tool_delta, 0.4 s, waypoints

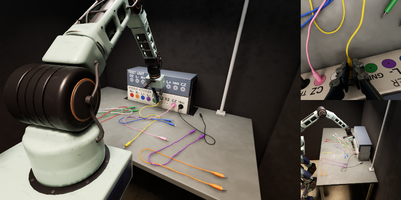R 62 378 883, 17 94 29, -87 1 49, 11. Base. Camera 444, 1 39 92, 100 -3 0

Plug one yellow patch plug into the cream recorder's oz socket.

R495500502500500500489 B501500500
